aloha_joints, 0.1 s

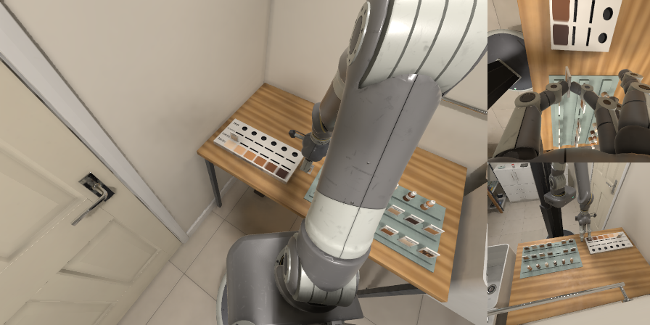R joints 11 19 -8 132 -6 27 13, 453 -145 175, 8 -7 -99, 77 -63 11, 0, tips 0 -12 175, 30 97 175, 0 10 177, -30 94 176. Torso joints 797. Base. Camera 10 150 893, 55 -5 -84, -9 -100 0
[0.192, 0.339, -0.143, 2.300, -0.109, 0.467, 0.233, 0.00, 0.000, -0.012, 0.175, 0.030, 0.097, 0.175, 0.000, 0.010, 0.177, -0.030, 0.094, 0.176, 0.797, 0.000, 0.000, 0.000]

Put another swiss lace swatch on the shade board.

[0.064, 0.390, -0.142, 2.216, -0.124, 0.509, 0.355, 0.00, 0.000, 0.001, 0.169, 0.030, 0.095, 0.176, 0.000, -0.010, 0.167, -0.030, 0.094, 0.176, 0.797, 0.000, 0.000, 0.000]
